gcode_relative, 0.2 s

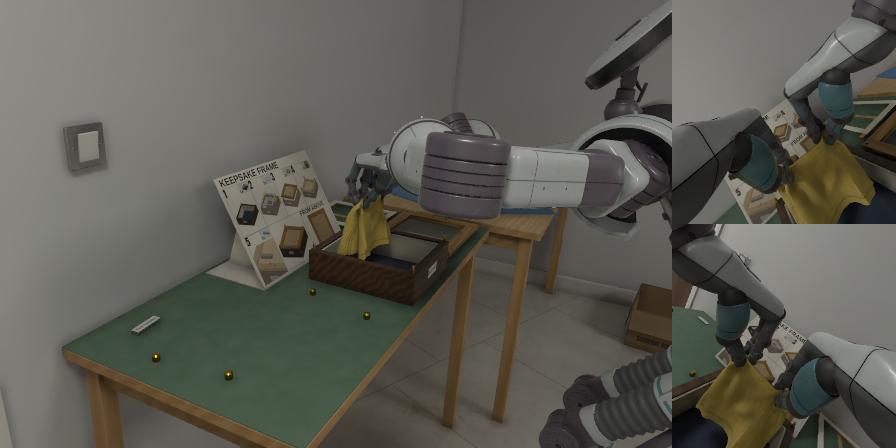R 676 174 219, 33 20 -92, 81 45 39, 0, tips 22 44 154, 31 63 155, 6 60 151. L 660 266 221, 39 -8 -92, -91 15 -40, 0, tips 22 -44 154, 30 -64 155, 4 -60 154. Base. Camera -117 1373 637, 58 -74 -34, -78 -62 3

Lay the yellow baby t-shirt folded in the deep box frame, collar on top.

T1 G91 G1 X5.2 Y1.2 Z-9.6 A0.1 B-0.5 C0.0 S0.0
T2 G91 G1 X5.1 Y0.8 Z-10.4 A0.0 B-0.7 C0.0 S0.0
